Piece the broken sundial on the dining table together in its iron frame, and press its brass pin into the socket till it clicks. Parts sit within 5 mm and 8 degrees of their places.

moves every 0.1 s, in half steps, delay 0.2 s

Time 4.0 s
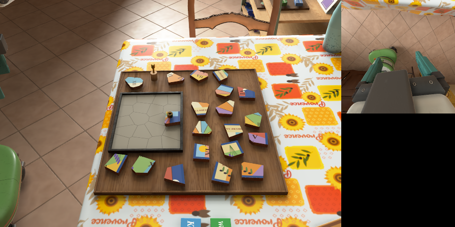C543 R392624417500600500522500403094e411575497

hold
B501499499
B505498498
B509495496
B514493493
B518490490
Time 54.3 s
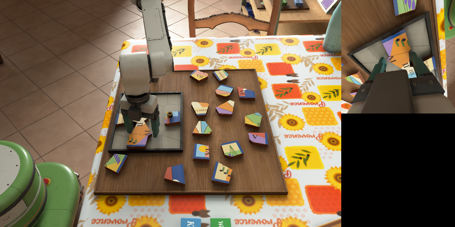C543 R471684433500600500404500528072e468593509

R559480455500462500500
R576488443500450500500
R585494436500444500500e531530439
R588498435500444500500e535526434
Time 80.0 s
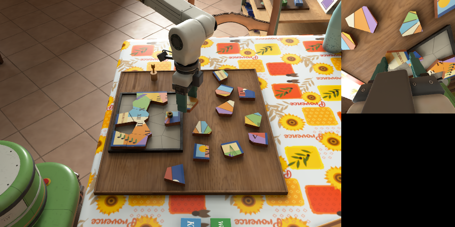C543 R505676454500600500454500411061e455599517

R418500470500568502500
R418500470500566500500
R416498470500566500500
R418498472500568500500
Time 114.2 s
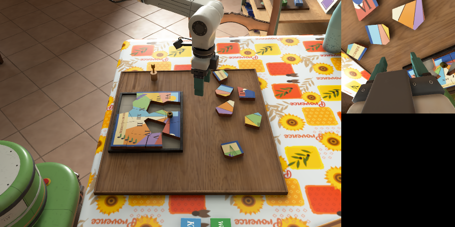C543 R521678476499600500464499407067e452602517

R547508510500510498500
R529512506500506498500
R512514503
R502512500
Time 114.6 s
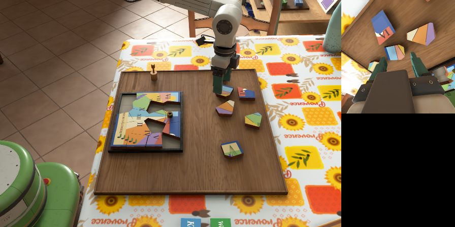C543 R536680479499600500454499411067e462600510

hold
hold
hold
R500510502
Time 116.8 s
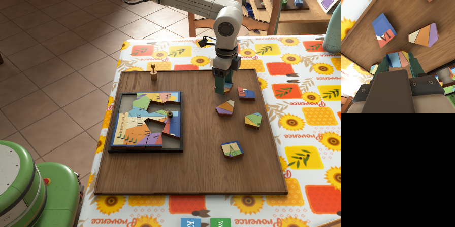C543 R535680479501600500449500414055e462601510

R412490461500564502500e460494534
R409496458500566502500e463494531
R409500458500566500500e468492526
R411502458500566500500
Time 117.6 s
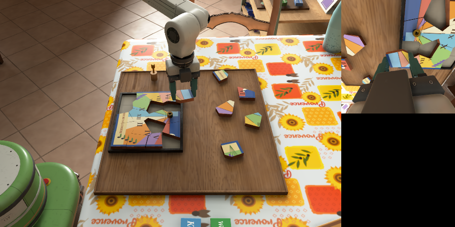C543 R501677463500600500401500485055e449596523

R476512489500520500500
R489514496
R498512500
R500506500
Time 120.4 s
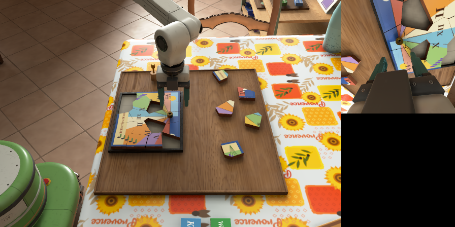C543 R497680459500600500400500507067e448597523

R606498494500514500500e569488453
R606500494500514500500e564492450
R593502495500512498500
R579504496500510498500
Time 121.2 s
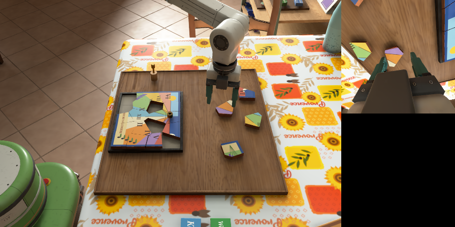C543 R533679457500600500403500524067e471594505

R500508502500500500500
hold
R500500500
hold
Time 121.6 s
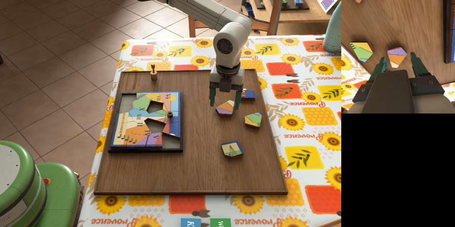C543 R535682457500600500403500524067e472595503

R500502500
R500508502
R499514504
R499516504
R500512502
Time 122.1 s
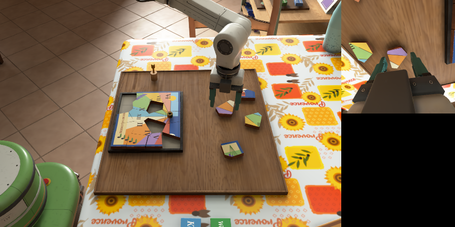C543 R535683457500600500403500524067e472596503

R500506500
hold
R500500500
hold
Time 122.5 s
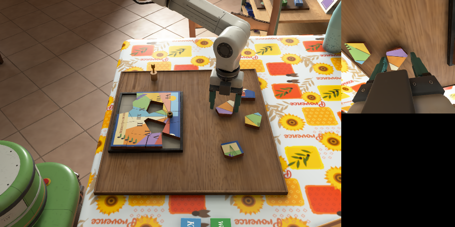C543 R535685458500600500403500524067e472597502

R500500500500500500460
R500498500500500500460
R500498500500500500460
hold
R500500500500500500460
R498500500500500500490
R498496500500500500490
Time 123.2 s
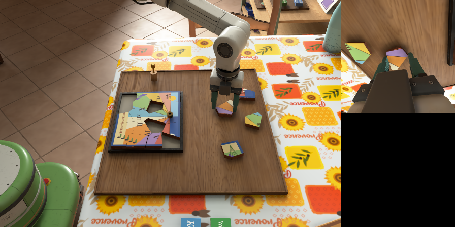C543 R535685458500600500403500524055e472597502

R500480500500500500490
R496462499500498500500e501476515
R475456491500484500500e493476525
R453462482500466500500e481486531
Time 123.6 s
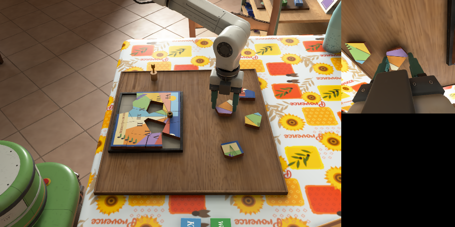C543 R535684458500600500403500524054e472596503

R430474473500450500500e471502531
R417484466500440500500e465512529
R410494462500434502500e462522523
R407498464500432502500e462530516
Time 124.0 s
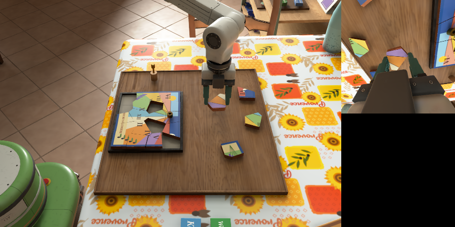C543 R526676454501600500400501502054e468593509

R409498464500432500500e460534514
R410500462500434500500
R409500464500434502500
R409502464500434502500
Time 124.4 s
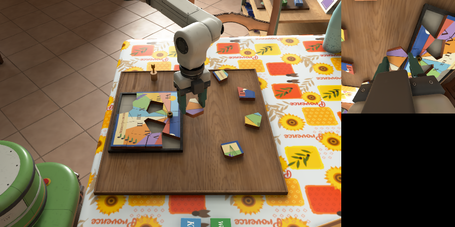C543 R506675447501600500411501455054e459599513

R421504469500440500500
R434506472500450500500
R451508479500464502500
R464510486500474502500
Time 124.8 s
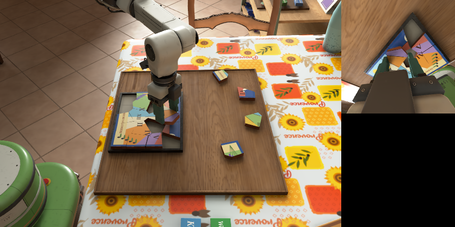C543 R488676440501600500441500419054e450610513

R481514494
R494514499500496500500
R500508500
hold
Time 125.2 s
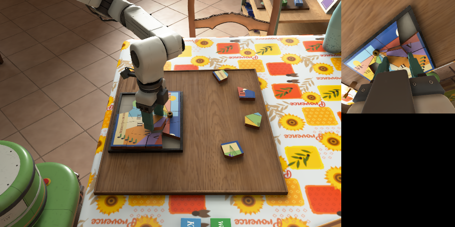C543 R480678436500600500458500409054e444615512

R500500500
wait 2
R498498502
R495498503
R495500503
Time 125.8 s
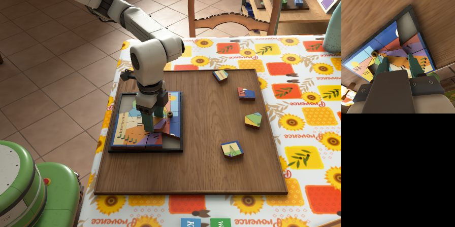C543 R480679436500600500459500409054e444616511

R498506500
R500510500
R500512500
R500512500
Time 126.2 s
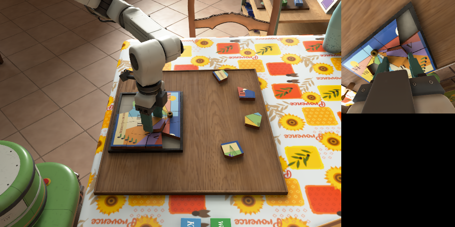C543 R479680437500600500459500409054e443616512

R500512500
hold
hold
hold
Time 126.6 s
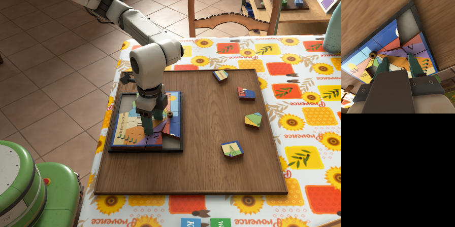C543 R479683437500600500459500409054e443617511

R500500498500500500515
hold
hold
R498500500
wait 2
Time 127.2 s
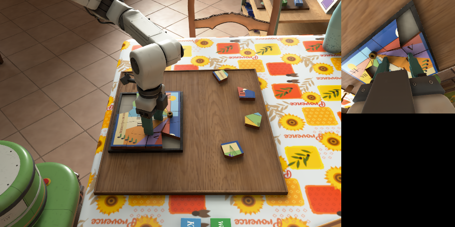C543 R479683437500600500459500409054e443617511

hold
hold
R500490502
R500472502
R516462501500496500500
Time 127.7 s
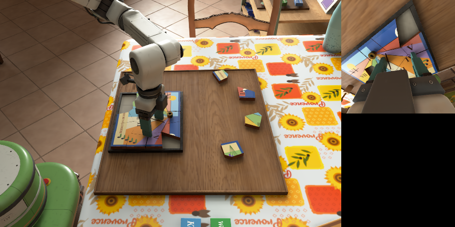C543 R479683437500600500459500409069e443617511

R543466501500488500500
R571478505500480500500e534492483
R597490506500472500500e544494475
R611498507500468500500e548496467
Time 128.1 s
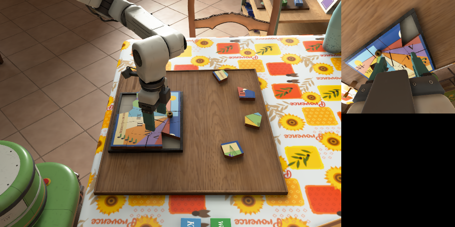C543 R483677437500600500462500407069e445615511

R613500508500468500500e551496462
R615498508500468498500e553490460
R615500508500468498500e556486459
R615500508500468498500e557482455
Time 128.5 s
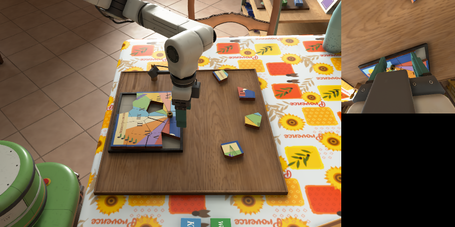C543 R502675438499600500481500402069e455614504

R615500508500468498500e559478451
R615500508500466498500e563472446
R617500509500466498500e564466438
R609500509500470498500
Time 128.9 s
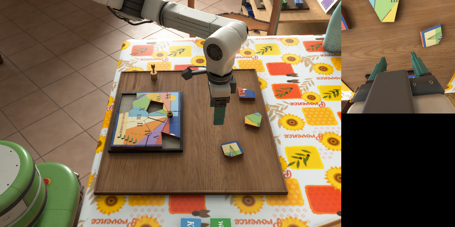C543 R529675440499600500507500400069e468610494

R594500508500474498500
R566510506500482498500
R532526503
R508532502
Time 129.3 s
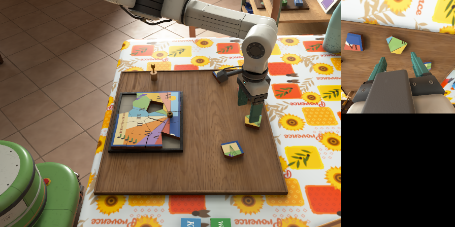C543 R552676441499600500529500404069e481603480

R500526500
R500514500500500498500
hold
R500500502
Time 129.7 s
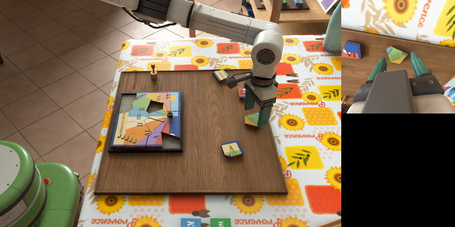C543 R556681441499600500533500405069e483603475

hold
R500500500
R500504500
R500512502
R500516502
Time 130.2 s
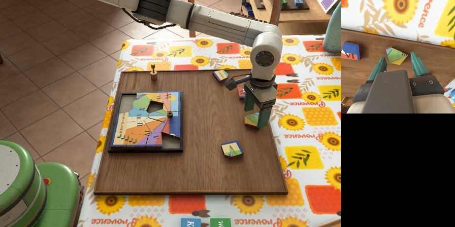C543 R556682441500600500533500405069e483603475

R502514502
R500508500
R500504500
hold
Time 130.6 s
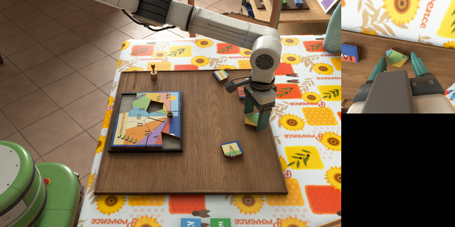C543 R556685442500600500533500405069e483604473

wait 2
R500498500500500500460
R500498500500500500460
R498500500500500500460
R498500500
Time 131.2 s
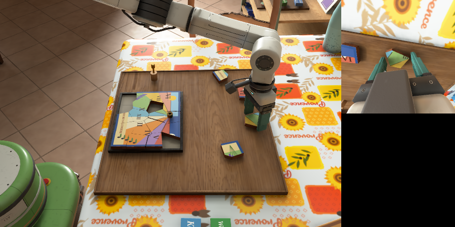C543 R556685442500600500533500405069e483604473

R500500500500500500460
R500498500500500500490
R500488500500500500490
R500470500500500500490
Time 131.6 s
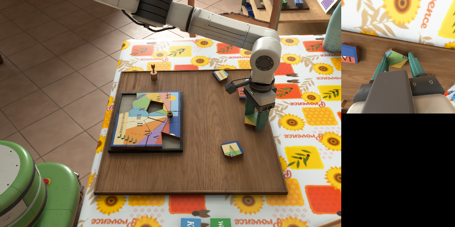C543 R556685442500600500533500405056e483604473

R489458502500512500500
R472456506500530500500e483496552
R454466513500550500500e473502562
R441480516500566500500e464508564
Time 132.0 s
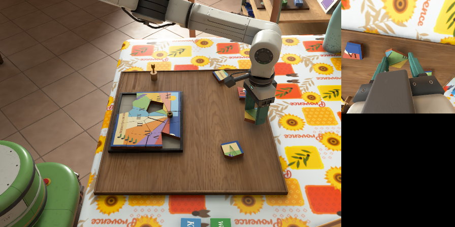C543 R555679442500600500526500404056e482603476

R434492514500576502500e461512559
R429498516500578502500e461510557
R431498516500578500500e460506555
R431498516500578500500e460502553
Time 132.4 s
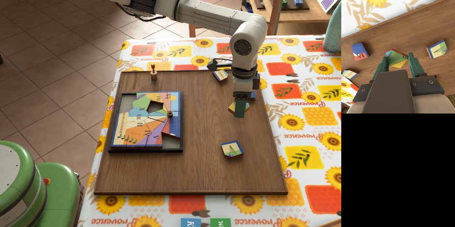C543 R542675445500600500478500403056e475605490

R431500516500576502500e463498549
R431500516502576502500e463494547
R433498516502578500500e464490545
R431500516500578500500e464486545
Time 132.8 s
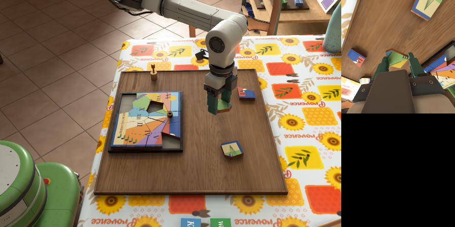C543 R527675449500600500428500430056e466606502

R431500516500576502500
R433500516500576502500
R434498514500578502500
R434498514500578500500
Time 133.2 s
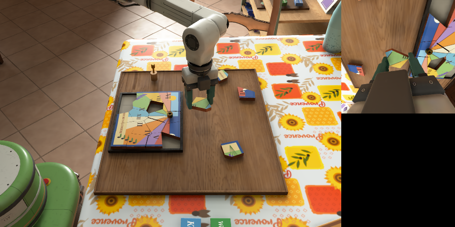C543 R513675452500600500402500480056e458603511

R431500516500578500500e473466539
R431500516500576500500
R431498516500576502500
R432498514500578502500
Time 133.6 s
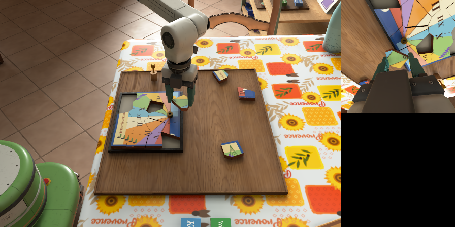C543 R498676456501600500407501537056e452598520

R437502515500572500500
R446504513500562500500
R457506509500550500500
R468510507500536500500
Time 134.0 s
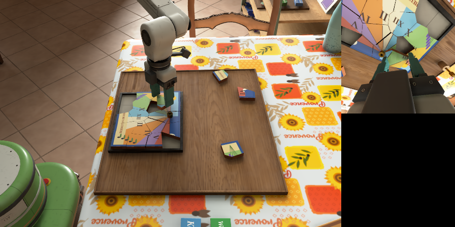C543 R484676459501600500440501580056e447590527

R480512506500522502500
R491514502
R498512500500502500500
hold
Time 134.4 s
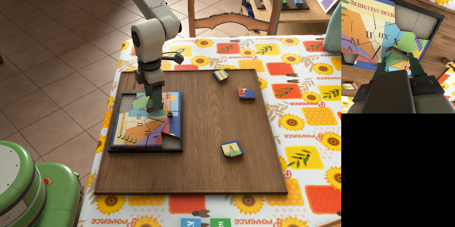C543 R479678461500600500461500592056e445586529

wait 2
R500502498
R498506498
R498510498
R498512500
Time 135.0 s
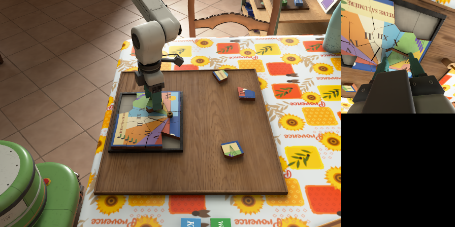C543 R478680461500600500461500592056e445587529

R500514500
R500518500
R500518500
hold
